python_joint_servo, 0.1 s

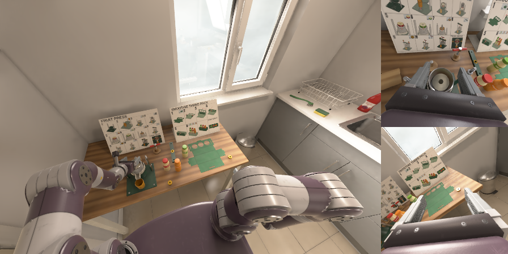R joints 110 3 82 102 -92 -73 -170, 210 -405 216, 92 -25 -29, -33 -90 -29, 94. L joints 7 1 77 83 146 38 12, 513 165 199, 77 -25 -59, -31 -95 0, 68. Torso joints 815. Base. Camera 18 -29 874, 67 -24 -71, -34 -94 0
right.servo_j([1.911, 0.060, 1.438, 1.772, -1.612, -1.268, -2.963])
right.gripper.move(0.094)
left.servo_j([0.118, 0.016, 1.349, 1.457, 2.552, 0.666, 0.217])
left.gripper.move(0.068)
torso.move(0.815)
base.move(0.000, 0.000, 0.000)

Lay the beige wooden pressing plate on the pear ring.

right.servo_j([1.910, 0.058, 1.438, 1.774, -1.610, -1.268, -2.964])
left.servo_j([0.252, 0.092, 1.114, 1.531, 1.997, 0.671, 0.471])
